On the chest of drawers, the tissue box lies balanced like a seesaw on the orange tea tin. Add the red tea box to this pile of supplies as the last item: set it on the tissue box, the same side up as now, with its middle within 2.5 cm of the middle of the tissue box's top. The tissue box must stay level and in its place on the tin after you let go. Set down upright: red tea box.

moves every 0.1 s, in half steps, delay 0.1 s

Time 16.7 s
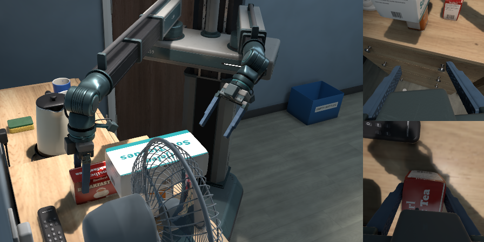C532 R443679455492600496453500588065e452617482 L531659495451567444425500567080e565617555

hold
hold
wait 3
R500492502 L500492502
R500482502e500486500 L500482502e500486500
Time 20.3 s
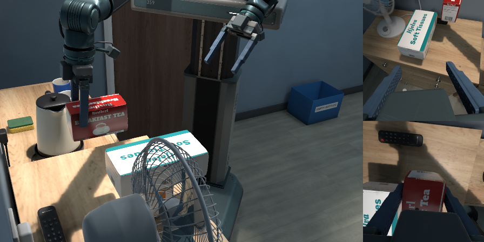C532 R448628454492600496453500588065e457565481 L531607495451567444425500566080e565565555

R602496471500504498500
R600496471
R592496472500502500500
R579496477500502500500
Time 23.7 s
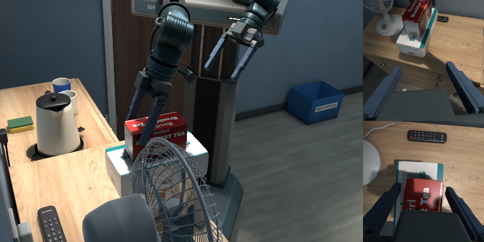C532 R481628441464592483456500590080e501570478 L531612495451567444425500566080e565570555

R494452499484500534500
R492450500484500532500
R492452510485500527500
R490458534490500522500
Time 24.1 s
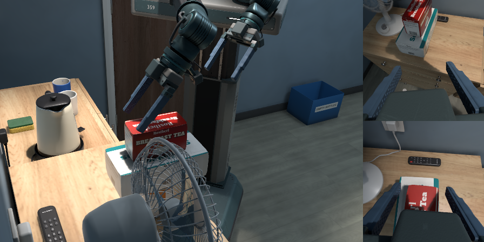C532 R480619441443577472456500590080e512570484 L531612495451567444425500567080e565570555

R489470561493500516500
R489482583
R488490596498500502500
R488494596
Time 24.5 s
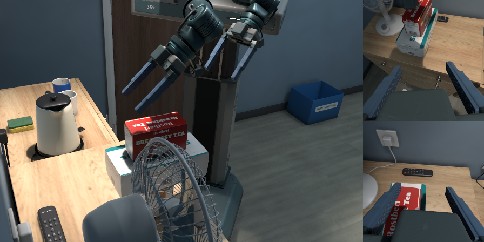C532 R478613452434568467456501590080e514570498 L531612495451567444425500567080e565570555

R490496585 L498496502
R492496565
R494496542
R497496519
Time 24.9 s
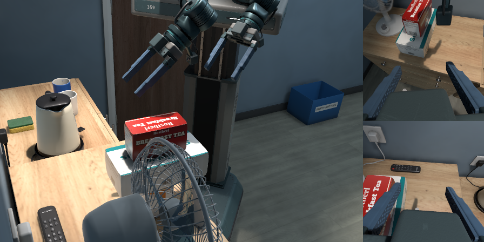C532 R475613470434567467456501590080e512570516 L531612495451567444425500566080e565570555

R499498506
hold
hold
hold
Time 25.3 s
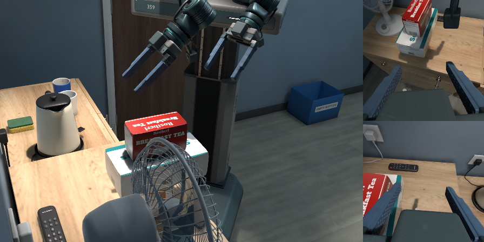C532 R475613472434568467456500590080e512570518 L531612495451567445425500567080e565570555

R499496504
R499496506
hold
hold
hold
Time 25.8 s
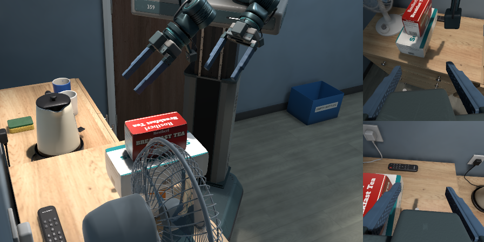C532 R475613473434568467456500590080e512570518 L531612495451567445425500567080e565570555

hold
hold
hold
hold
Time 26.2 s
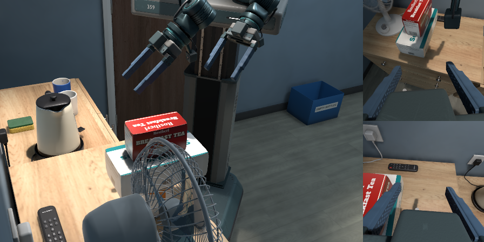C532 R475613472434568467456500590080e512570518 L531612495451567445425500567080e565570555

hold
hold
hold
hold
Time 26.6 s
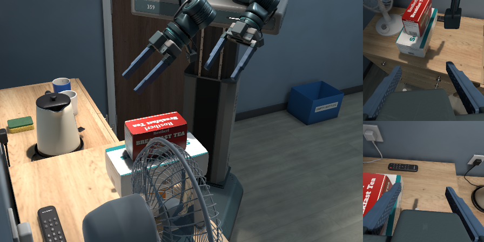C532 R475613472434568467456500590080e512570518 L531612495451567445425500567080e565570555

done
